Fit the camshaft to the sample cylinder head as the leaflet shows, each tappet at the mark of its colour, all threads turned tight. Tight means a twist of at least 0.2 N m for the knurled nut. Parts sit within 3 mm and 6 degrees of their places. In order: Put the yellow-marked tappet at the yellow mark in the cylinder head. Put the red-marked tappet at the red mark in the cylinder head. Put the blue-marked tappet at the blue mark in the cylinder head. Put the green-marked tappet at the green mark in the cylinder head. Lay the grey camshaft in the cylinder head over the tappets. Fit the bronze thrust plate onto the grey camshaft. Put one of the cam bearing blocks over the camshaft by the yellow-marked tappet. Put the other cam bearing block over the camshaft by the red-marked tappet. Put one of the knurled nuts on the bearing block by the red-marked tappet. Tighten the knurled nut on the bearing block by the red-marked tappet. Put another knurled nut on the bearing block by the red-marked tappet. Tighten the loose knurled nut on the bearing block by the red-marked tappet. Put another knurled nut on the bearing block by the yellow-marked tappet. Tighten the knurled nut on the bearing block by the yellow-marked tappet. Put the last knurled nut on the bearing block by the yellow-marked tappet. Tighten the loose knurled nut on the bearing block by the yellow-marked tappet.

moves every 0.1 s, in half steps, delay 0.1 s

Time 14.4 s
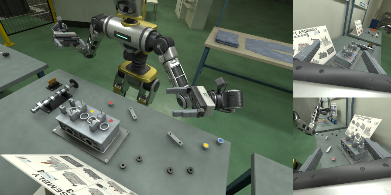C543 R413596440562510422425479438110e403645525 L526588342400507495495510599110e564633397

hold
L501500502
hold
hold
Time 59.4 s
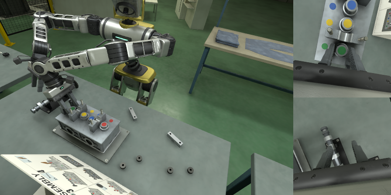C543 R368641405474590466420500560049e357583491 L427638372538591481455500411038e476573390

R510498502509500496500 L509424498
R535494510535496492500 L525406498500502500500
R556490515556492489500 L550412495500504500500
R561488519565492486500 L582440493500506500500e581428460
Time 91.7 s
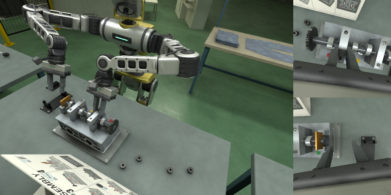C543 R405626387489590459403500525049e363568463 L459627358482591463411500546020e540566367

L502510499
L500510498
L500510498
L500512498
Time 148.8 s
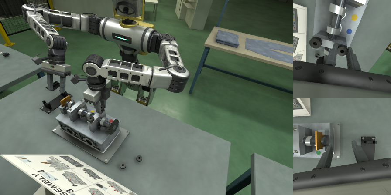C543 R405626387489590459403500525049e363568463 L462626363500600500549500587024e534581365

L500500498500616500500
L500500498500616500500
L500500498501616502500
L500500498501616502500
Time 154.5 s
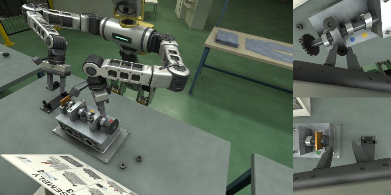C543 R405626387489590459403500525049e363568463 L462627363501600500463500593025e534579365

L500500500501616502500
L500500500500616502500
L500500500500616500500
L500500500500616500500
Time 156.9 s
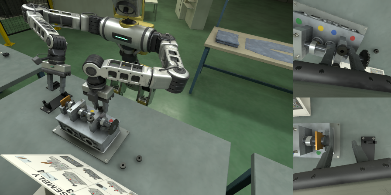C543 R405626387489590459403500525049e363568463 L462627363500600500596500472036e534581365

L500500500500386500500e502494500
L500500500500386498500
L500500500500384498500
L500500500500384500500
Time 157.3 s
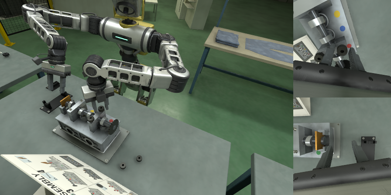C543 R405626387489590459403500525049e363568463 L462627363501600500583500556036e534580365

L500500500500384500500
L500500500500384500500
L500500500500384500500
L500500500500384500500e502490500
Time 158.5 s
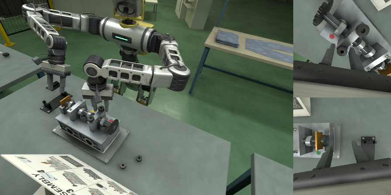C543 R405626387489590459403500525049e363568463 L462627363500600500401500488036e534579365

L500500500500388498500
L500500500500406500500
L500500500500430500464e502492500
L500500500500462500500
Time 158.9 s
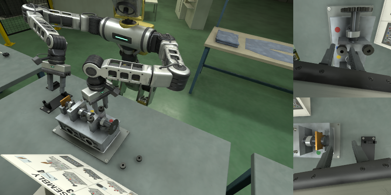C543 R405626387489590459403500525049e363568463 L462627363500600500440500420036e534579365

L500500500500488500500
L498500500
hold
hold
L498500500500542500500
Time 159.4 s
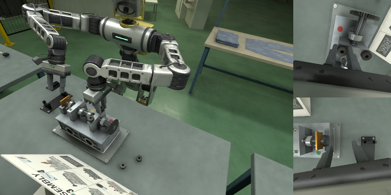C543 R405626387489590459403500525049e363568463 L462627363500600500455500411025e534578365

L498500500500586500500
L498500500500606502500
L498500500500612502500
L500500500500616502500
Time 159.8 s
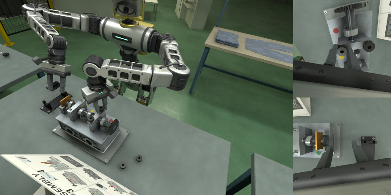C543 R405626387489590459403500525049e363568463 L462627363500600500416500445025e534578365

L500500500500616502500
L500500500500616502500
L500500500500616502500
L500500500500616502500
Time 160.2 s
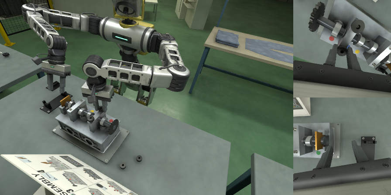C543 R405626387489590459403500525049e363568463 L462627363500600500405500530025e534579365

L500500500500616500500
L500500500502616500500e502494500
L500500500502616500500
L500500500501616502500
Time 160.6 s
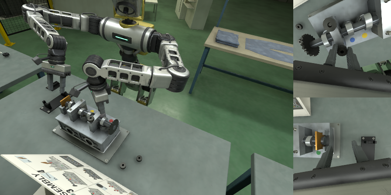C543 R405626387489590459403500525049e363568463 L462627363500600500463500593025e534579365

L500500500501616502500
L500500500500614500500
L500500498500614500500
L500500498500616500500
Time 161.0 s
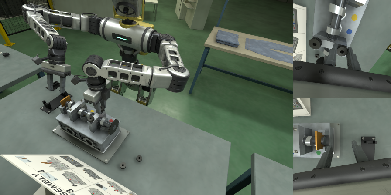C543 R405626387489590459403500525049e363568463 L462627363500600500549500587025e534580365

L500500498500616500500
L500500498501616502500
L500500498501616502500
L500500498500616500500
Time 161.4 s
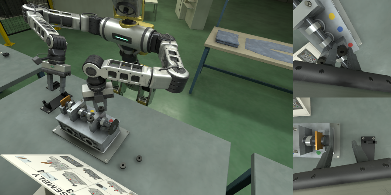C543 R405626387489590459403500525049e363568463 L462627363500600500598500517025e534581365

L500500498498616501500
L500500498500616502500e502494500
L499500498500612500500
L499500498500592500500
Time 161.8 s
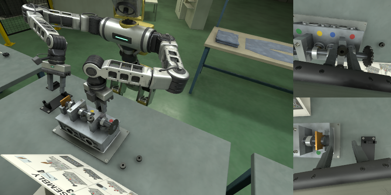C543 R405626387489590459403500525049e363568463 L462627363500600500575500434025e534581365

L499500498500568502511
L498500500500538502500
L500500500500506500500
L500500500500460500500
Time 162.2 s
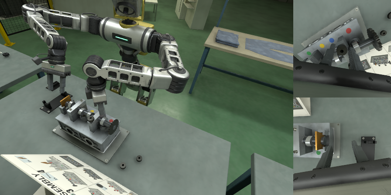C543 R405626387489590459403500525049e363568463 L462627363500600500532500405036e534581365

L500500500500420500500
L502500500500398498500
L502500500500388498500
L500500502500384500500
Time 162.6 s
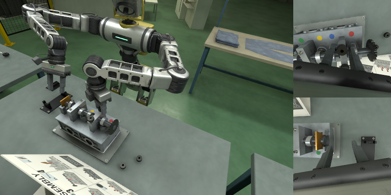C543 R405626387489590459403500525049e363568463 L462627363500600500574500433036e534581365

L500500502500384500500
L500500500500386500500
L500500500500386500500e502490500
L500500500500384500500
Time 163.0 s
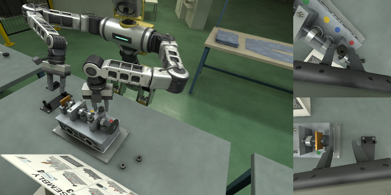C543 R405626387489590459403500525049e363568463 L462627363500600500599500515036e534581365

L500500500500384500500
L500500500500384500500
L500500500500384498500
L500500500500384498500
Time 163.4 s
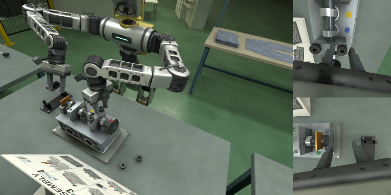C543 R405626387489590459403500525049e363568463 L462627363500600500551500586036e534580365

L498500500500386500500
L498500500500386500500
L500500500500384500500
L500500500500384498500
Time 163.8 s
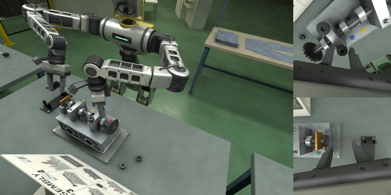C543 R405626387489590459403500525049e363568463 L462627363500600500466500594036e534580365

L500500500500384498500
L500500500498384500500
L500500500498384500500e502490500
L500500500500386498500
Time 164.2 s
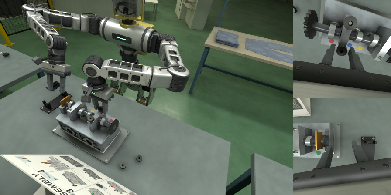C543 R405626387489590459403500525049e363568463 L462627363500600500405500532036e534580365

L500500500500386498500
L500500500500384500500
L500500500500388500500
L500500500500406500500
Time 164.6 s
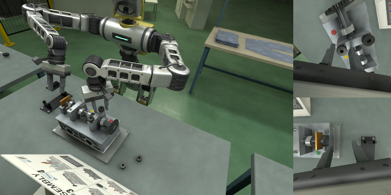C543 R405626387489590459403500525049e363568463 L462627363500600500415500448036e534578365

L500500500500430500464
L500500500500462500500
hold
hold
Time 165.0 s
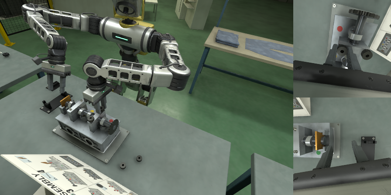C543 R405626387489590459403500525049e363568463 L462627363500600500454500411025e534578365

hold
hold
L500500500500540500500
L500500500500582500500
L500500498500602500500
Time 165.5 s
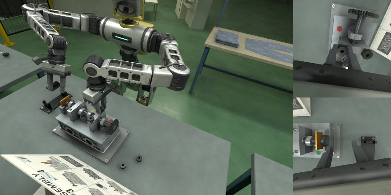C543 R405626387489590459403500525049e363568463 L462627363500600500443500417025e534579365

L500500498500608500500
L500500498500612500500
L500500498500606500500e502494500
L500500498500580500500
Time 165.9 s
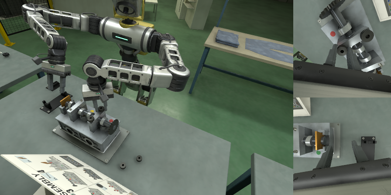C543 R405626387489590459403500525049e363568463 L462627363500600500401500485025e534579365

L500500498500552500500
L500500498500540500500
L500500498500536500500
L500500500502536500500
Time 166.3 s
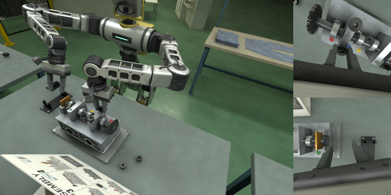C543 R405626387489590459403500525049e363568463 L462627363500600500405500532025e534579365

L500500500502542500500
L500500500500568502500
L500500498500596502500
L500500500501610502500
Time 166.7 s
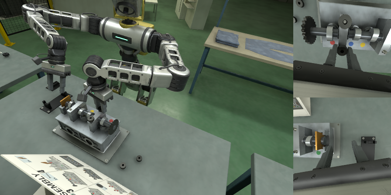C543 R405626387489590459403500525049e363568463 L462627363500600500424500565025e534579365

L498500500501612502500
L498500500502612500500
L500500500500612500500
L500500500501612502500
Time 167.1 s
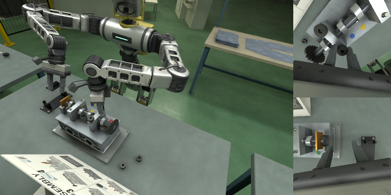C543 R405626387489590459403500525049e363568463 L462627363501600500499500600025e534580365

L500500500501612502500
L500500500502612500500
L500500500500612500500e500498500
L500500500500612500500
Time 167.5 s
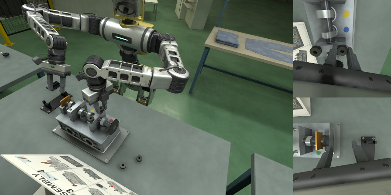C543 R405626387489590459403500525049e363568463 L462627363500600500575500566025e534581365

L500500500500612500500
L500500500500612500500
L500500500501614502500
L500500500502614500500
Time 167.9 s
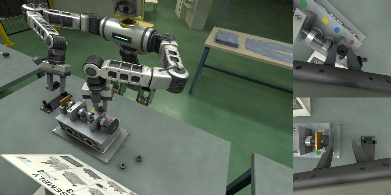C543 R405626387489590459403500525049e363568463 L462627363500600500599500487025e534581365

L500500500500610500500
L500500500500592502500
L500500500500570502500
L500500500500538500500
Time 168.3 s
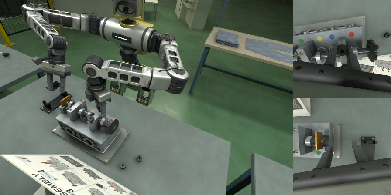C543 R405626387489590459403500525049e363568463 L462627363500600500561500421025e534582365

hold
L500500500500504500500
hold
L500500500500502500511
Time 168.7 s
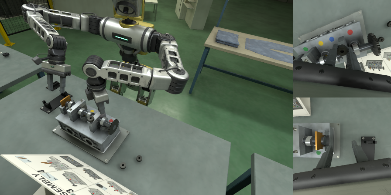C543 R405626387489590459403500525049e363568463 L462627363500600500547500412025e533582365

hold
hold
hold
L500500500500496500500
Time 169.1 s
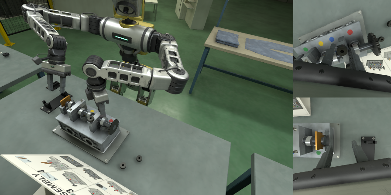C543 R405626387489590459403500525049e363568463 L462627363500600500547500412036e533582365

L500500500500466500500e504492501
L500500500500432500500
L500500500500414500500
L500500500500408500500
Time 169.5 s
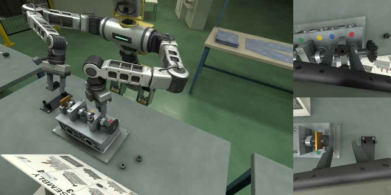C543 R405626387489590459403500525049e363568463 L462627363500600500574500433036e534581365

L500500500500404498500
L500500500500404498500
L500500500500404500500
L502500500500404500500
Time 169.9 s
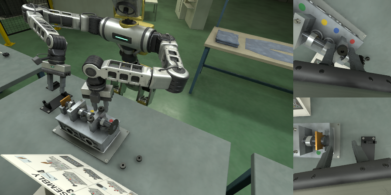C543 R405626387489590459403500525049e363568463 L462627363500600500600500499036e533581365

L502500500500404500500
L500500500500406500500
L498500500500422500500
L500500500500442498464
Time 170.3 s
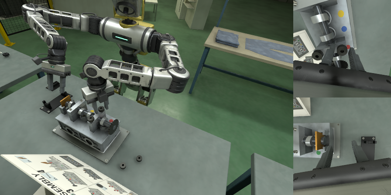C543 R405626387489590459403500525049e363568463 L462627363500600500576500565036e534581365

L500500500500468498500
hold
L500500500500498500500
hold
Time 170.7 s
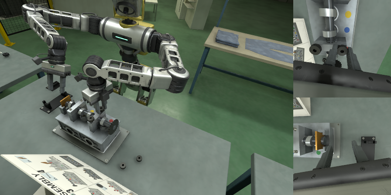C543 R405626387489590459403500525049e363568463 L462627363500600500561500579025e534581365

hold
L500500500500540500500
L500500500500580500500
L500500500500598500500e502492500
L500500500500602500500
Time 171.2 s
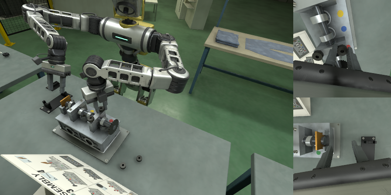C543 R405626387489590459403500525049e363568463 L462627363500600500586500550025e534581365

L500500500500486500500
hold
hold
hold
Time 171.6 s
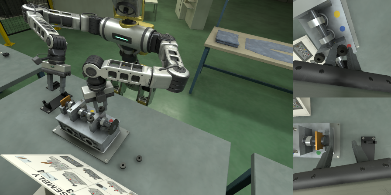C543 R405626387489590459403500525049e363568463 L462627363500600500588500547025e534580365

hold
L500500500500526500500
L500500500500552500500
L500500500500566500500
L500500500500568500500
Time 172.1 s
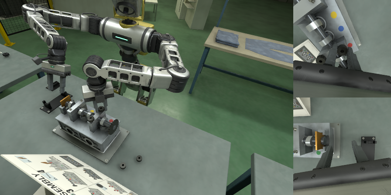C543 R405626387489590459403500525049e363568463 L462627363500600500595500530025e534581365

L500500502500558500500
L500500502500544500500
L500500500500526500500
hold
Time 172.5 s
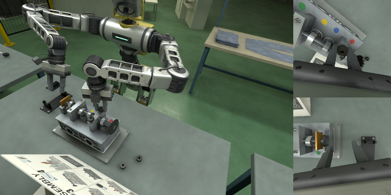C543 R405626387489590459403500525049e363568463 L462627363500600500599500488025e534581365

hold
L500500500500502500511
hold
hold
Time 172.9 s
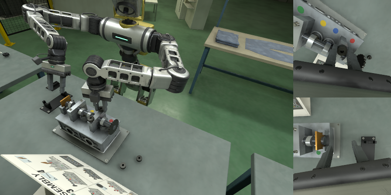C543 R405626387489590459403500525049e363568463 L462627363500600500599500484036e534581365

hold
R498504501 L500494500500498500500
R479518511500506500500 L504466501500490500500
R458534521500512500500 L510438500498478501500
R442548529500518500500 L534442502492454506500
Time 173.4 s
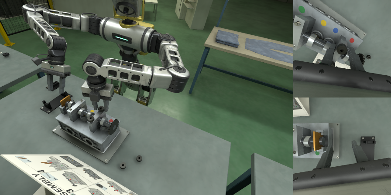C543 R403627388488590459404500527049e362569464 L462624363500600500599500487036e534580365

R435554534500522500500 L559464502488432509503
R442548529500520500500 L565488495487424513500
R453538524500514500500 L560506487485424519500
R473522512 L554520482485424521500
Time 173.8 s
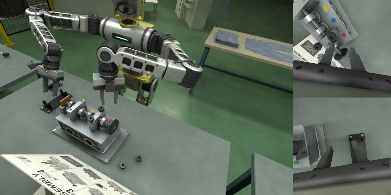C543 R390638394483590461409500540049e359575474 L473615363495599490595508532039e546576367

L548524478486424523500
R500500500 L543524475490424526500
L539526472493426529504
L535528471497426530500
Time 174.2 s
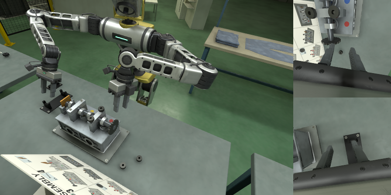C543 R387641396482590462410500543049e358577476 L484620358487596474558529576039e562580372

L534528471501426531503
L530530470505426530500
L530532470512426527500e528506519
R500500500500502500500e500492498 L528534470517426524500
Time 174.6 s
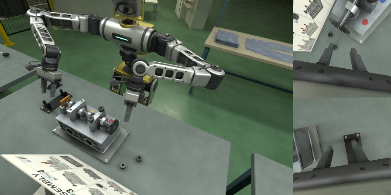C543 R387641396482590462410500543049e358577476 L491626352482592465501535594044e573585378

L526534469519426523500
L526536469525426518500
L526536469527426515500
L521538470528426511500
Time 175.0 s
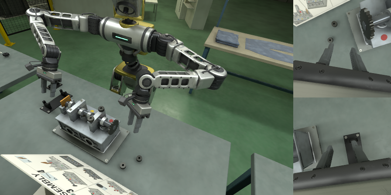C543 R387641396481590462410500544049e358576476 L497634345485594470444517581044e576586380

L521540470527424506500
L520540468528424503500
L518544467527426500500
L516552465523424497500
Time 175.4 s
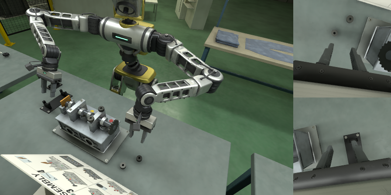C543 R387641396481590462410500544049e358576476 L502643338492599485408499538044e572589377

L515558464520426494500
L511564472515436495500
L507562481509448498500
L504538491502470499500
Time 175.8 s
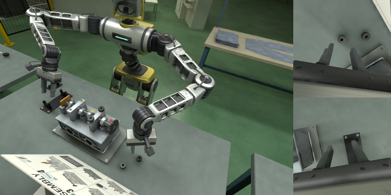C543 R387641396481590462410500544049e358576476 L505656331499600499401499484044e564594374

L501512496
hold
hold
L500518500
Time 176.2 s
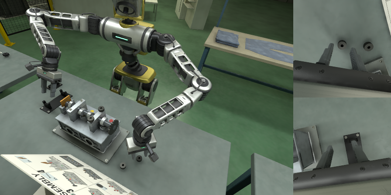C543 R387641396481590462410500544049e358576476 L506661330500600500404500471044e563597373

L500536498
L500536500
L500526500500500500460
L500512500500500500460
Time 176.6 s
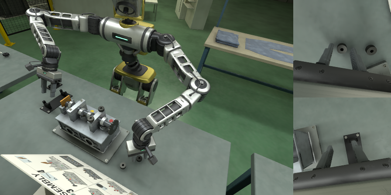C543 R387641396481591462410500544049e358576476 L506667329500600500404500471044e562599373

L500504500500500500460
L500500500500500500490
L500500500500500500490
L500500500500500500490
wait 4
L498472500
